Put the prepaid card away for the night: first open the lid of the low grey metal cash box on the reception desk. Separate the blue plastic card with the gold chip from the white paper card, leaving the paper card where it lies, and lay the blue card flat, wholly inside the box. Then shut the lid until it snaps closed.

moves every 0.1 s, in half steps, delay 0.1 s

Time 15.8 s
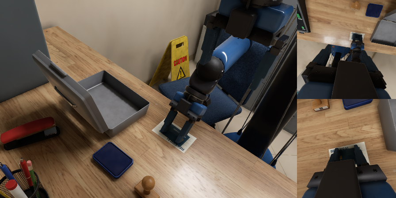C543 R525632351459580457427500568048e600574437 L541558332500600500427500569094e613525355

R511508512
R512508514
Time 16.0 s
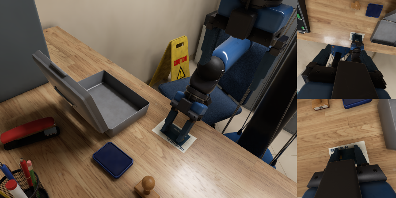C543 R526632351459580457427500568048e600574438 L541558332500600500427500569094e613525355

R511508512
R511508512
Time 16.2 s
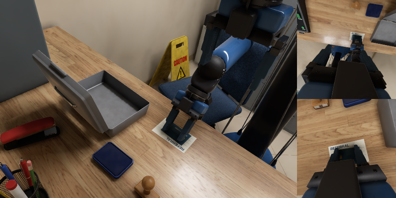C543 R527632353459580456427500568048e601574439 L541558332500600500427500569094e613525355

R509508511
R509508511
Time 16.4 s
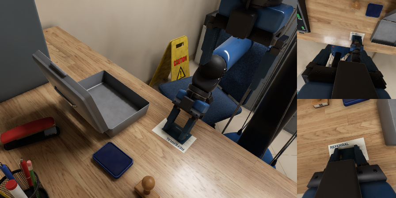C543 R528632354459580456427500568048e602575440 L541558332500600500427500569094e613525355

R511508512
R511508512
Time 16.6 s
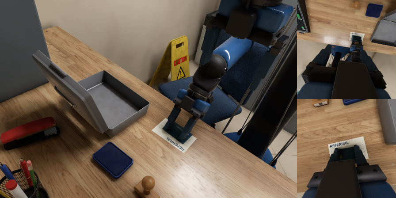C543 R529632354459580456427500568048e603575441 L541558332500600500427500569094e613525355

R511508512
R511508512
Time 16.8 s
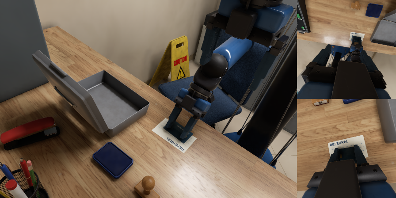C543 R529632355459580456427500568048e604575442 L541558332500600500427500569094e613525355

R511508512
R511508512
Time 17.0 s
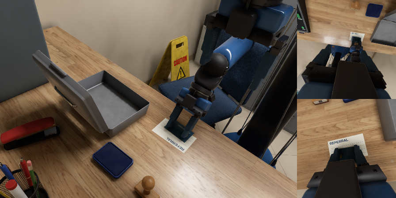C543 R530632356459580456427500568048e604575443 L541558332500600500427500569094e613525355

R511508512
R511508512
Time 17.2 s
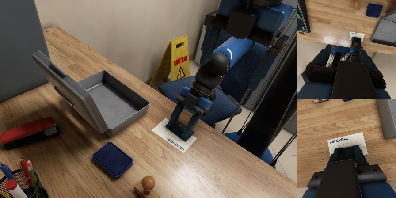C543 R531632357460580457427500568048e605575443 L541558332500600500427500569094e613525355

R511508512
R511508512
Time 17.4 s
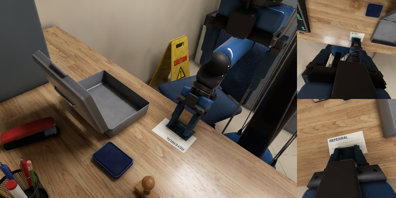C543 R532632358459580456427500568048e606576444 L541558332500600500427500569094e613525355

R511508512
R511508512
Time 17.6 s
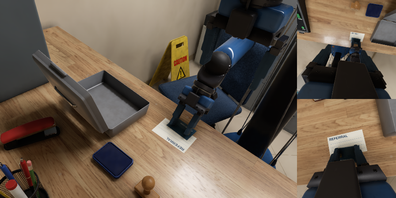C543 R533632359459580456427500568048e607576445 L541558332500600500427500569094e613525355

R511508512
R511508512
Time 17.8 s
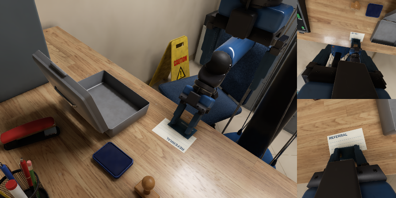C543 R534632360459580456427500568048e607576446 L541558332500600500427500569094e613525355

R509508511
R509508511
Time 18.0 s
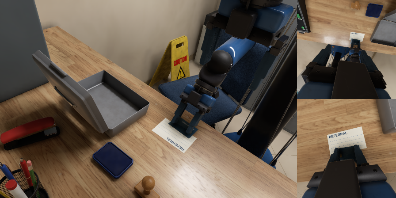C543 R535632360459580456427500568048e608576447 L541558332500600500427500569094e613525355

R511508512
R511508512
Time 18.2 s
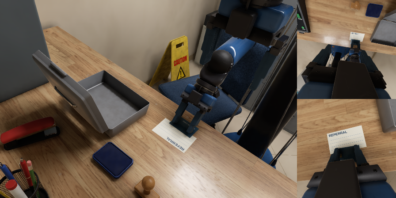C543 R535632361459580457427500568047e609576448 L541558332500600500427500569094e613525355

R509508513
R509508513
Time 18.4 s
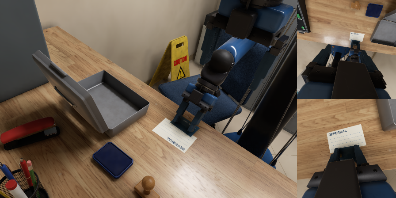C543 R536632362459580456427500568048e610576449 L541558332500600500427500569094e613525355

R511508512
R509508511
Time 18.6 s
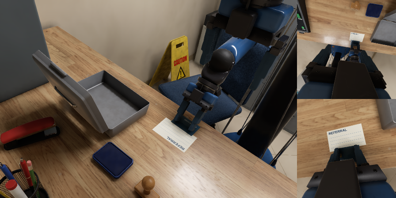C543 R537632363460580456427500568048e611576450 L541558332500600500427500569094e613525355

R509508511
R511508512
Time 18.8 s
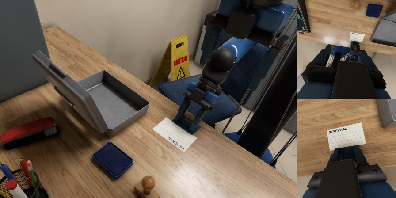C543 R538632364460580457427500568048e611576451 L541558332500600500427500569094e613525355

R511508512
R513508515
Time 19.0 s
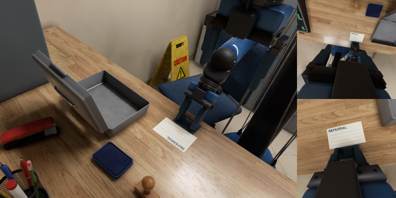C543 R539633365460580457427500568048e612576452 L541558332500600500427500569094e613525355

R516508520
R521508524
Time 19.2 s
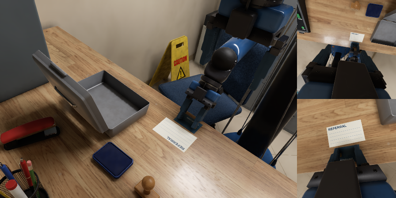C543 R540633366459580456427500568048e613576453 L541558332500600500427500569094e613525355

R524508525
R523508523
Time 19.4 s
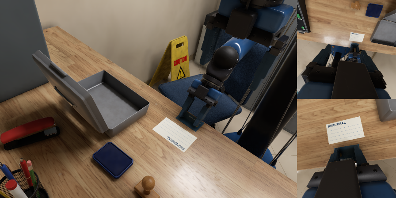C543 R542633369459580456427500568048e615576456 L541558332500600500427500569094e613525355

R520508523
R514508517
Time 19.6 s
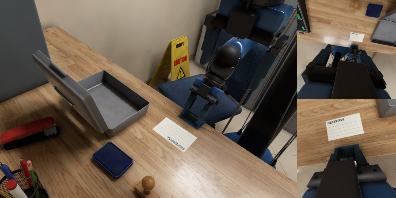C543 R544633371459580457427500568048e617576458 L541558332500600500427500569094e613525355

hold
hold
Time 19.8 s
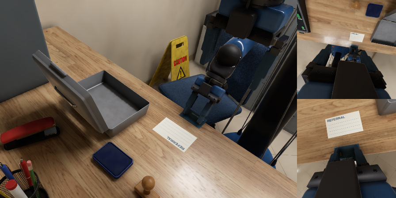C543 R545633372459580457427500568048e618576460 L541558332500600500427500569094e613525355

hold
R506492506500500500540
R509480511498500501540
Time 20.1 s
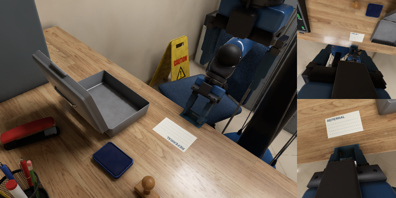C543 R545633372459580457427500568048e618576460 L541558332500600500427500569094e613525355

R519478518494500506540
R528488527491500508540
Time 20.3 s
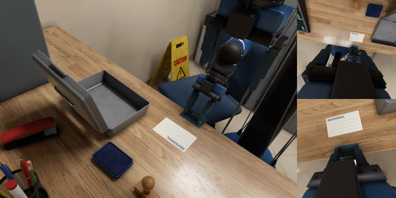C543 R546631373459580456427500568048e620576461 L541558332500600500427500569094e613525355

R521496520494500506538
hold
